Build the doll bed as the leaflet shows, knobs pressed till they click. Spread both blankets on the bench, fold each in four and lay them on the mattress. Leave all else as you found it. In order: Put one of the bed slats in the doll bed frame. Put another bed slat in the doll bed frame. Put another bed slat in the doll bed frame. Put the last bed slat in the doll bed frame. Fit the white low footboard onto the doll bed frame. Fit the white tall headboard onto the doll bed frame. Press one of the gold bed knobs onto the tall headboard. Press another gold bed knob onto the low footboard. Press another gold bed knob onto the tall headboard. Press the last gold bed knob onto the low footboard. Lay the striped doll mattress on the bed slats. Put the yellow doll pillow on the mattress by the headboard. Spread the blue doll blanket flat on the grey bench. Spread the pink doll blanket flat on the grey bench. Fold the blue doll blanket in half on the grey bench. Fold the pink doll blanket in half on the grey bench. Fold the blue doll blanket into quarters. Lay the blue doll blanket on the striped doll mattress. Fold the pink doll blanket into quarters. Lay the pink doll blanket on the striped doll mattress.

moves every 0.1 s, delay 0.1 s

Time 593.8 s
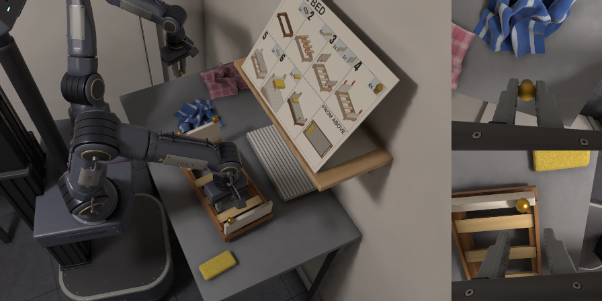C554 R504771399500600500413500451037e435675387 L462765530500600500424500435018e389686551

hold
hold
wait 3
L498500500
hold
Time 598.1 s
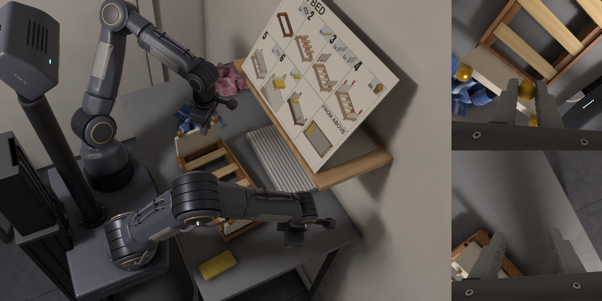C554 R550786384500598518497518402049e488683355 L488764463500600500461500408018e425690509

R507506513512486499500 L514507472500495500500
R506505513512486498500 L514508473499494499500e529509490
R506505513512486498500 L514508472499494499500e529509488
R506506512512486499500 L514509473500494499500e528509486
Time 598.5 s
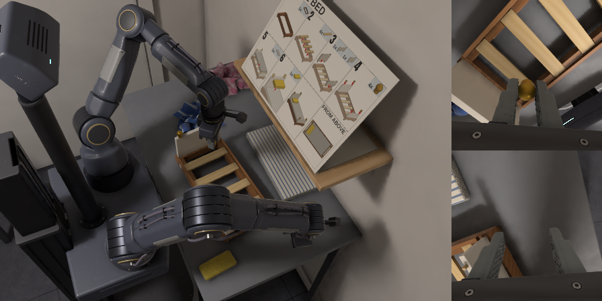C554 R553789389496594534517534407049e493688351 L494767451500600500469500405018e437693505

R506506512512487499500 L514509473500494500500
R506505514512488499500 L514509473500494500500
R506503518513489500500 L514508473500494499500
R508502523515492501500 L513510474500495499500
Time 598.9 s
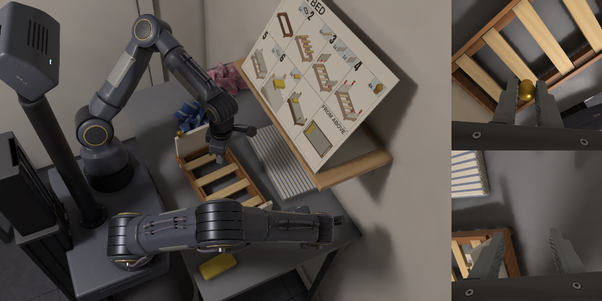C554 R556792395489587548533549419049e500694348 L501771440499600500477500403018e449696498

R509502527516495502500 L511512477499495500500
R509501530517497502500 L509516482500496500500
R509500531517498503500 L506519487500497500500
R510499530517498503500 L503523492e514513495
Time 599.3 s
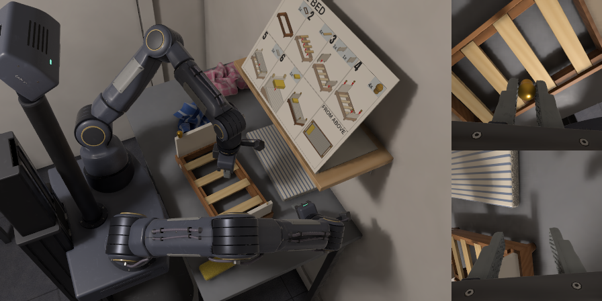C554 R560793406483574566537567435049e508704345 L506777431499600501483500401018e457699491

R509499528516498503500 L501524496499499499500e512513499
R507499521513499502500 L500521499e509511500
R504499513508499501500 L499513500
R501499507 L498506500500500500500
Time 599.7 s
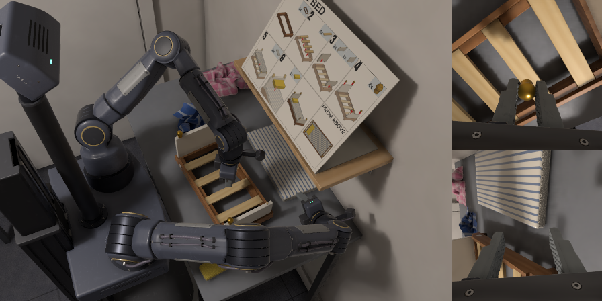C554 R564793416478557579535580452049e515717345 L507787429500600500484500401018e462704489

R499499503501500500500
hold
hold
hold
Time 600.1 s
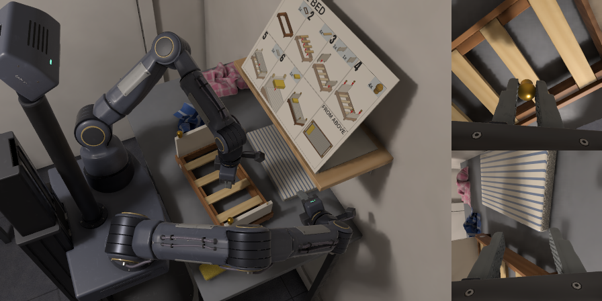C554 R564793417478557579535581452049e515718345 L506787429500600500484500401018e462704489

hold
L499498501
L499498502
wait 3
L498505501
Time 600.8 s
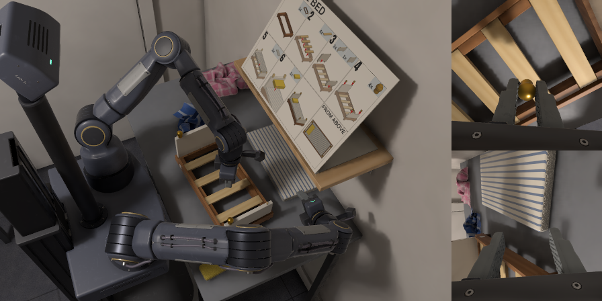C554 R564793417478557579535581452049e515718345 L506787430500600500484500401018e462704490

L498512502
L498520503
L498525503
L497524503
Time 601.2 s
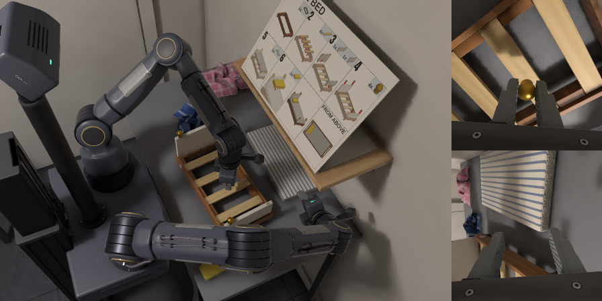C554 R564793417478557579535581452049e515718345 L506795430500600500484500401018e464707490

L498518503
L498512502
L499507501
L499505500e503506501
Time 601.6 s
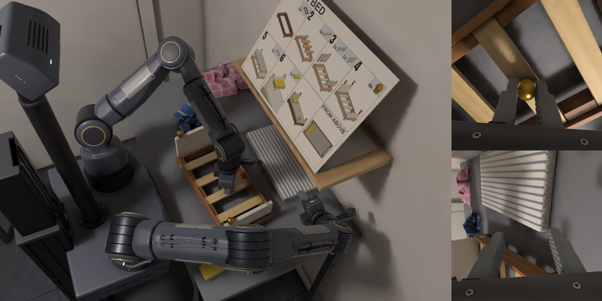C554 R564793417478557579535581452049e515718345 L506800431500600500484500401018e465708490

L499504500e503506501
L499504501
R499499501
L499503501
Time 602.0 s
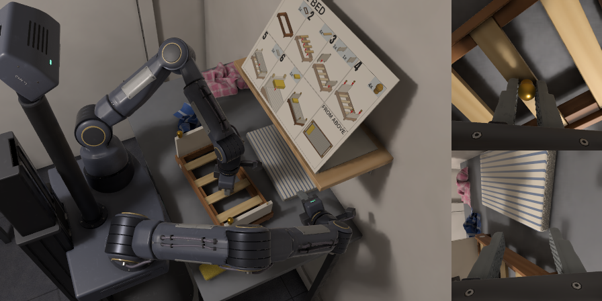C554 R564793417478557579535581452049e515718345 L506801431500600500484500401018e466710490

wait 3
L499502501
L499501501
hold
L499500501
hold
hold
L499500500500500500510
hold
hold
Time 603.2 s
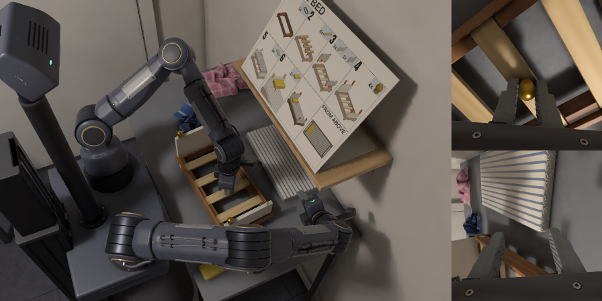C554 R564793417478557579535581452049e515718345 L506801431500600500484500401021e466710490

hold
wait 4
L499499501500500498500
L499499501500500497500
L499499501499500494500
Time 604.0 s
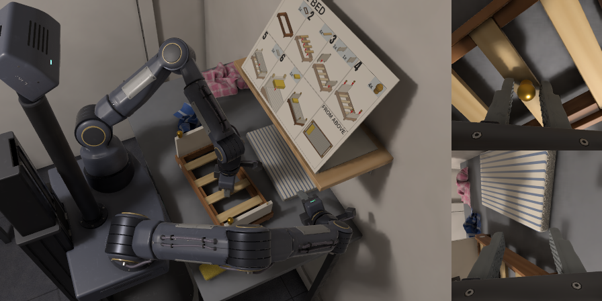C554 R564793417478557579535581452049e515718345 L506802431500600500484500401028e466710490

L500500500498500492500
L500499500498500490500
L500499500498500490500
L500499500499500490500
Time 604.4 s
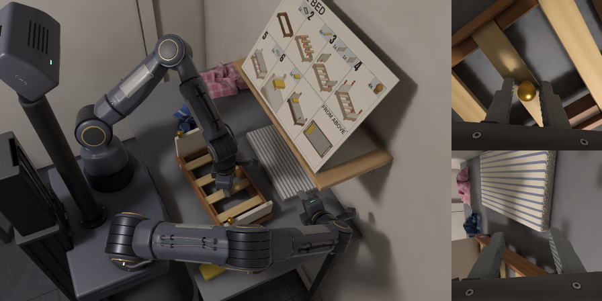C554 R564793417478557579535581452049e515718345 L506802431511599498484500401028e463707491

L499500500499500490500
L499499500499500492500
L499499500499500495500
hold
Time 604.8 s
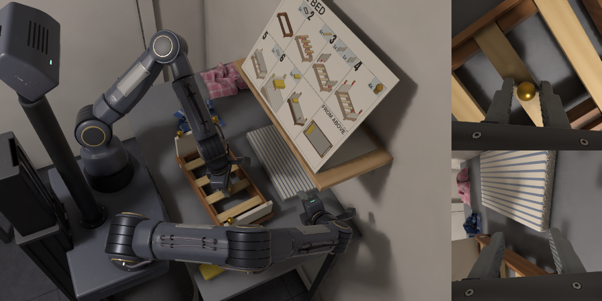C554 R564793417478557579535581452049e515718345 L506802431524597497484500401028e460703491

hold
hold
L499499501500500500472
hold
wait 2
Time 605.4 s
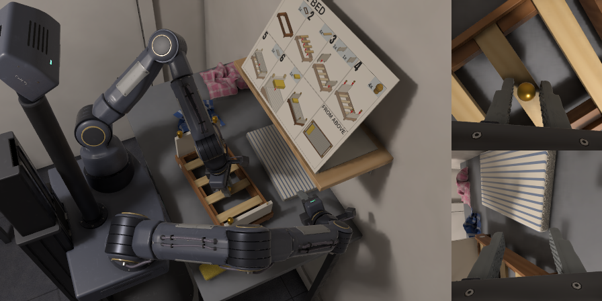C554 R564793417478557579535581452049e515718345 L506801431525597496484500401028e460702491

hold
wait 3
L499493500
L499486500
L499473500e490492506
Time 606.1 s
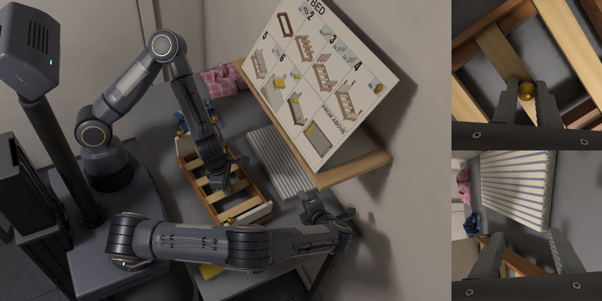C554 R564793417478557579535581452049e515718345 L506800431525597496484500401018e459701491

L499464500e486489507
L502459499e486488505
L505462496
L514469491
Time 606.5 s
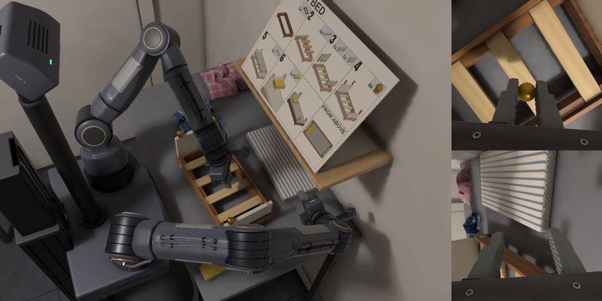C554 R564793417478557579535581452049e515718345 L507788430526597496484500401018e454697493

L521478486
L530486481
L534491478
R499499500 L535495477
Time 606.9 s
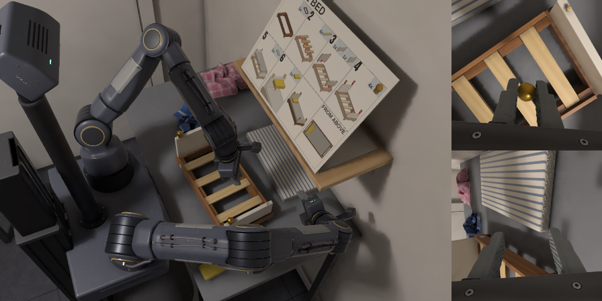C554 R564793417478557579535581452049e515718345 L515778425525597496484500401018e457697488

L534497478e524518477
L529500481
L524503483
L519505486
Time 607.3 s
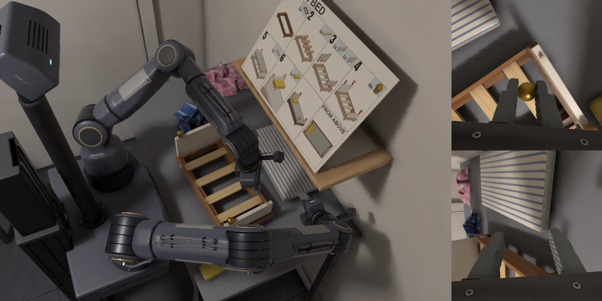C554 R564793417478557579535581452049e515718345 L531777415525597496484500401018e468705476

L514507488
L509506492
L505503495
L502501498
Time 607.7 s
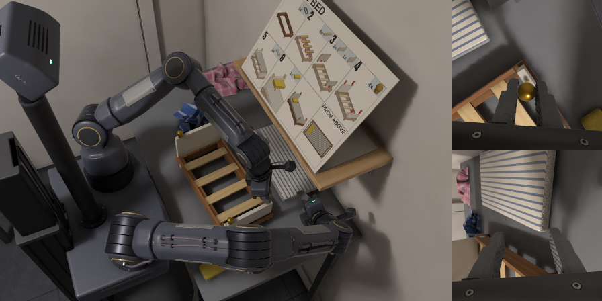C554 R564793417478557579535581452049e515717345 L536779411525597497484501401018e471708472

hold
hold
hold
L498500501
L498502501
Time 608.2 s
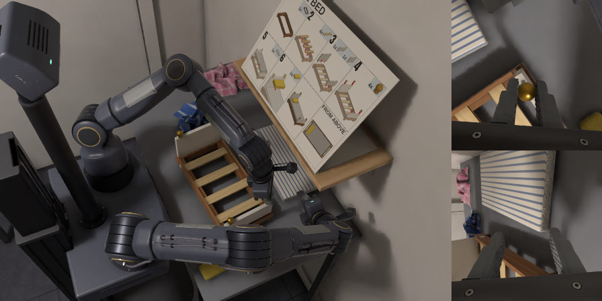C554 R564793417478557579535581452049e515718345 L537780411525597496484500401018e472709471

L498504501
L498507501
L498508501
L499508501
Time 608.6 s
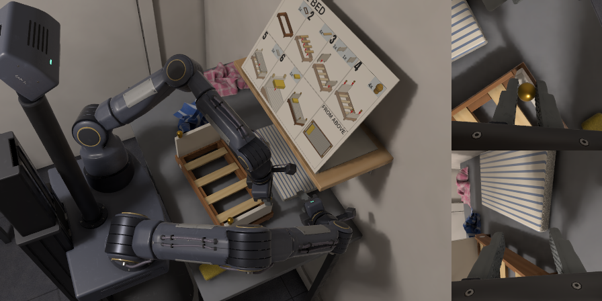C554 R564793417478557579535581452049e515718345 L537783411525597497484501401018e472709472

L499505500
L498504500
L498503500
L499503501
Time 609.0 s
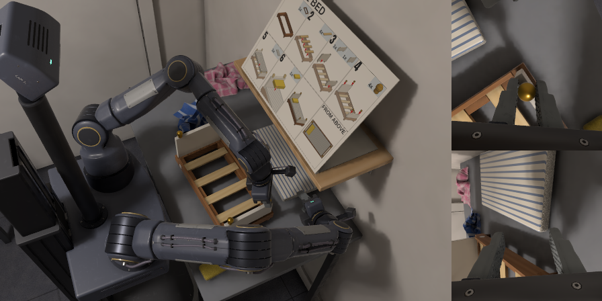C554 R564793417478557579535581452049e515718345 L537785411525597496484500401018e473710472

L499504501
L499502501
L499501501
L499501500
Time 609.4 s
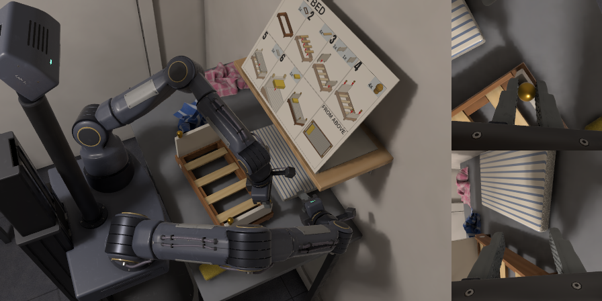C554 R564793417478557579535581452049e515718345 L537786411525597496484500401018e473710472

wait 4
L499503501
L499504501
L499505501
L499507501
L499508501
L499509501
L499511501
